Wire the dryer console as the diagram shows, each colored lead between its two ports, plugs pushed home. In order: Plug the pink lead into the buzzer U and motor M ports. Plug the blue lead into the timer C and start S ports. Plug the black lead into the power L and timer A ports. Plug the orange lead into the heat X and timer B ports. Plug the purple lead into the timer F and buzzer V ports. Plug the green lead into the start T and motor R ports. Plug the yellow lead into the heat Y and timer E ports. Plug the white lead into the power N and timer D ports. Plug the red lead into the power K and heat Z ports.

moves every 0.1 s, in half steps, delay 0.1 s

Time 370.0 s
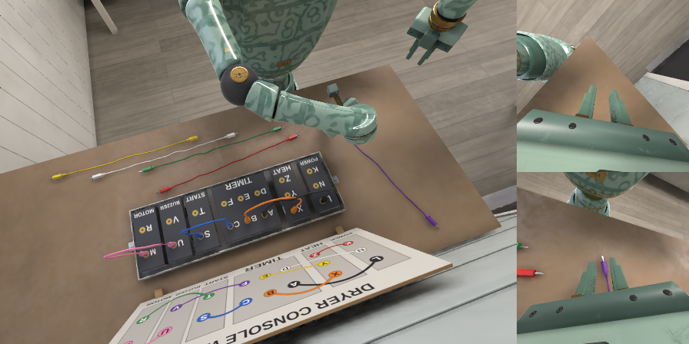C568 R547662365492574567573459554024e482613350 L606635390510599512578500438025e643584443

hold
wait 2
R505508505483502518500
R510518508471502537500
R514524509468500543500e578484539
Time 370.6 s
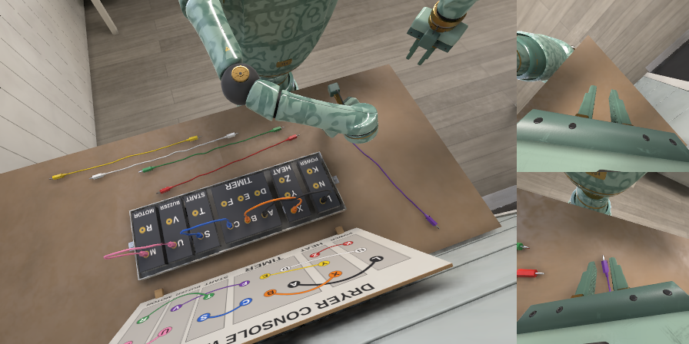C568 R547664366485578561577470557024e488610352 L606635390510599512578500438025e643584443

R512526510472500543500e580496551
R506530507483500526500e555508537
R503532504492500510500e525520523
R500522500e508518511 L498498500
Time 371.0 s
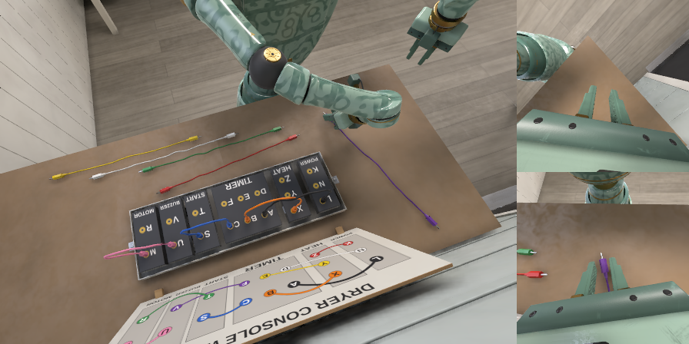C568 R549670367465581548581500559024e500612360 L606635391510599512578500438025e643584443

Re500508502
hold
hold
hold
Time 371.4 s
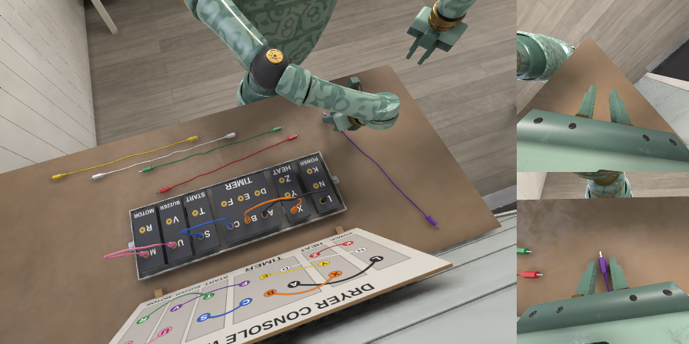C568 R549671367465581548581500559024e501612361 L606635391510599512578500438025e643584443

hold
hold
R500502500500500500476
hold
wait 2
